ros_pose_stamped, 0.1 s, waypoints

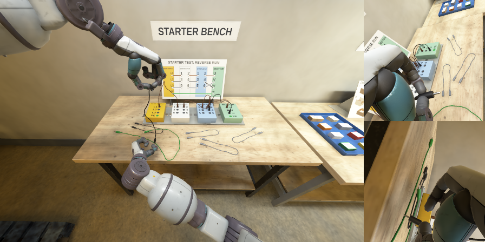R 607 175 50, 77 -47 -43, 54 84 5, 11, tips 24 36 133, 26 81 135, 9 54 92. L 597 115 403, -5 -4 -100, -57 82 0, 0, tips 24 -44 133, 27 -70 135, 9 -56 79. Base. Head 0 43. Camera 180 1 622, 73 0 -68, 0 -100 0
right_pose: {position: {x: 0.6066, y: 0.1754, z: 0.0501}, orientation: {x: 0.249, y: 0.809, z: -0.130, w: 0.517}}
right_gripper: {position: 0.0112}
right_thumb: {thumb_x: 0.0236, thumb_y: 0.0357, thumb_z: 0.1330}
right_index: {index_x: 0.0259, index_y: 0.0807, index_z: 0.1353}
right_middle: {middle_x: 0.0088, middle_y: 0.0540, middle_z: 0.0923}
left_pose: {position: {x: 0.5965, y: 0.1148, z: 0.4025}, orientation: {x: 0.298, y: -0.954, z: 0.009, w: 0.030}}
left_gripper: {position: 0.0000}
left_thumb: {thumb_x: 0.0244, thumb_y: -0.0438, thumb_z: 0.1329}
left_index: {index_x: 0.0274, index_y: -0.0698, index_z: 0.1352}
left_middle: {middle_x: 0.0090, middle_y: -0.0558, middle_z: 0.0790}
base: {forward: 0.0000, left: 0.0000, turn_left: 0.000}
head: {pan: -0.002, tilt: 0.750}

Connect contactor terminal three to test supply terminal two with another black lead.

right_pose: {position: {x: 0.6210, y: 0.1711, z: 0.0362}, orientation: {x: 0.249, y: 0.807, z: -0.127, w: 0.520}}
right_gripper: {position: 0.0114}
right_thumb: {thumb_x: 0.0236, thumb_y: 0.0356, thumb_z: 0.1326}
right_index: {index_x: 0.0259, index_y: 0.0806, index_z: 0.1352}
right_middle: {middle_x: 0.0088, middle_y: 0.0540, middle_z: 0.0925}
left_pose: {position: {x: 0.5856, y: 0.1328, z: 0.4031}, orientation: {x: 0.293, y: -0.956, z: 0.007, w: 0.032}}
left_gripper: {position: 0.0002}
left_thumb: {thumb_x: 0.0253, thumb_y: -0.0524, thumb_z: 0.1288}
left_index: {index_x: 0.0290, index_y: -0.0608, index_z: 0.1303}
left_middle: {middle_x: 0.0090, middle_y: -0.0554, middle_z: 0.0792}
head: {pan: 0.016, tilt: 0.747}
